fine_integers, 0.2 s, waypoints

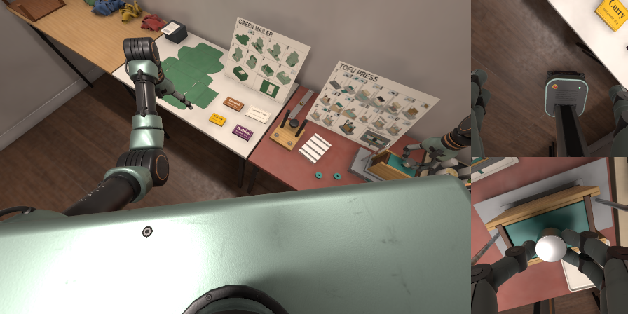R 295 -731 175, -4 -2 -100, -83 -56 4, 25, tips 0 -21 145, 12 20 146, -12 20 146. L 589 193 266, 0 0 -100, 0 -100 0, 126, tips 0 75 145, 12 -74 147, -12 -74 147. Base. Camera 112 -9 832, 39 -4 -92, -11 -99 0
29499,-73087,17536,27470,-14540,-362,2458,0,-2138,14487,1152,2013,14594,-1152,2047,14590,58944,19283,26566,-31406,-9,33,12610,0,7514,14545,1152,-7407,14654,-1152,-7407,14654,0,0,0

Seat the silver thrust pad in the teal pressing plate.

29476,-73108,17551,27547,-14578,-438,975,0,-700,13970,1152,775,14145,-1152,925,14244,58930,19283,26575,-31405,-11,16,12610,0,7516,14543,1152,-7410,14652,-1151,-7410,14652,-3,-6,3
